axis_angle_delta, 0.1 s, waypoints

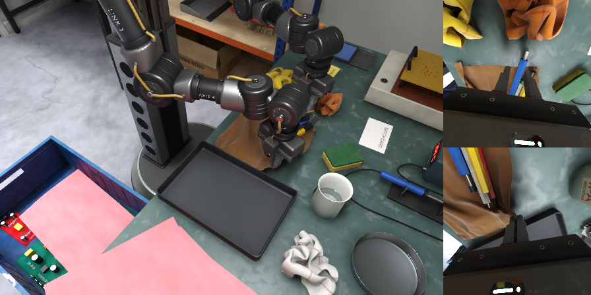R 485 -157 60, 0 0 -100, 96 -27 0, 3. L 461 75 74, 0 0 -100, 96 -26 0, 29. Base. Camera 637 -634 741, -35 51 -79, 83 56 0

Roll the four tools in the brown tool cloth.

right position: 2.0 0.0 -1.2; rotation: -0.09 -0.03 1.00 5.1; gripper: 0.3
left position: -0.1 0.0 0.0; rotation: -0.01 -0.07 1.00 0.3
base: 0.0 0.0 0.0
